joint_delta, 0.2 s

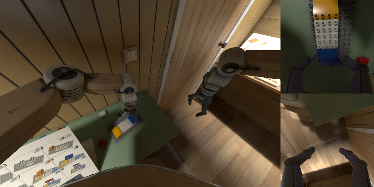R joints 104 41 -115 99 -73 7 139, 400 -319 152, 0 0 -100, 99 15 0, 66, tips 0 -42 146, 0 41 146. L joints 84 -6 -111 68 -69 1 25, 390 52 52, 0 0 -100, 77 64 0, 60, tips 0 39 146, 0 -38 147. Torso joints 556. Base. Head 0 48. Camera 98 -2 624, 67 0 -75, 0 -100 0

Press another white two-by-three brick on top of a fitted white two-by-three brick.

R500500500500500500500499t500500500i500500500 L512503510512488505507508t500503500i500495500 B500500500 E500501
